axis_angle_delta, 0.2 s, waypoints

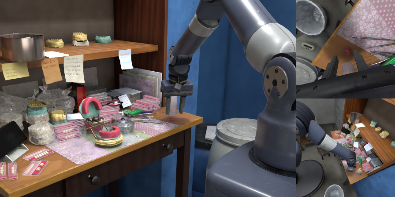R 600 -275 45, 18 -12 -98, 55 84 0, 42. Camera -178 684 444, 66 -70 -28, -72 -69 1

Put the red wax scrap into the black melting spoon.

position: 1.0 0.1 -1.0; rotation: -0.39 -0.34 -0.85 1.2
